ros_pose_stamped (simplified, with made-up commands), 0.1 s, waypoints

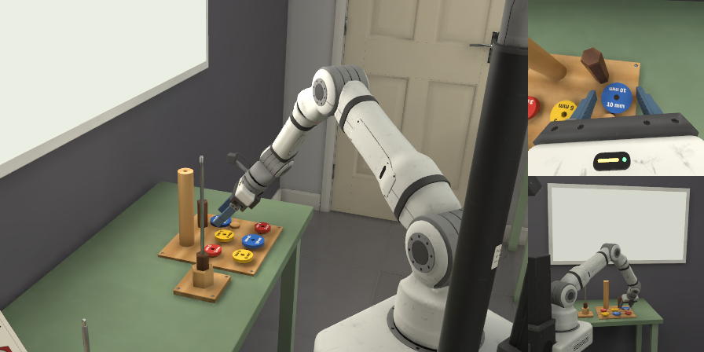R 779 -26 23, 43 48 -76, 74 -67 -1, 71. Base. Camera -427 766 762, 73 -56 -40, -60 -80 3
pose: {position: {x: 0.7789, y: -0.0255, z: 0.0231}, orientation: {x: -0.859, y: -0.379, z: -0.314, w: 0.142}}
gripper: {position: 0.0710}
base: {forward: 0.0000, left: 0.0000, turn_left: 0.000}

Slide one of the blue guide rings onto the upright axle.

pose: {position: {x: 0.7788, y: -0.0261, z: 0.0197}, orientation: {x: -0.860, y: -0.378, z: -0.313, w: 0.141}}
base: {forward: -0.0004, left: -0.0001, turn_left: -0.001}
